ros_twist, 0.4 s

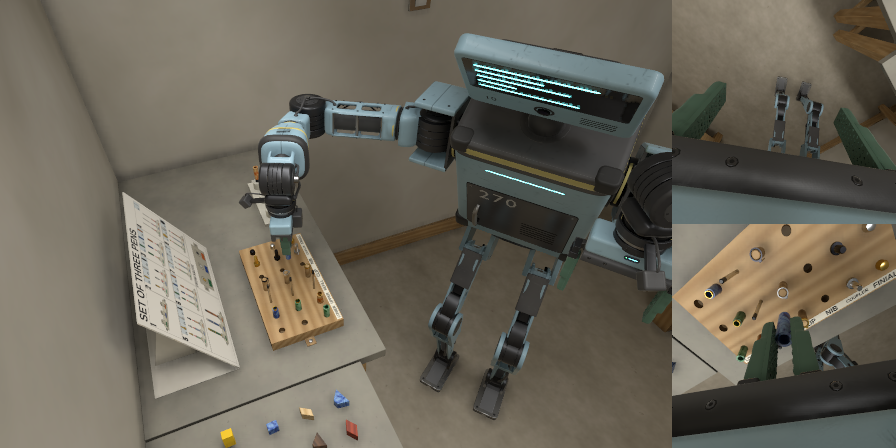R 461 -449 164, 0 0 -100, -85 -53 -1, 15. L 484 193 412, 0 0 -100, 0 -100 0, 110. Base. Camera 1069 91 988, -61 -40 -68, -53 85 -2

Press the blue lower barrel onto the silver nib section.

right_twist: {linear: {x: -0.150, y: -0.174, z: -0.009}, angular: {x: 0.00, y: 0.00, z: 0.00}}
right_gripper: {position: 0.000}
left_twist: {linear: {x: 0.000, y: 0.000, z: 0.000}, angular: {x: 0.00, y: 0.00, z: 0.00}}
left_gripper: {position: 0.110}
cmd_vel: {linear: {x: 0.000, y: 0.000}, angular: {z: 0.000}}
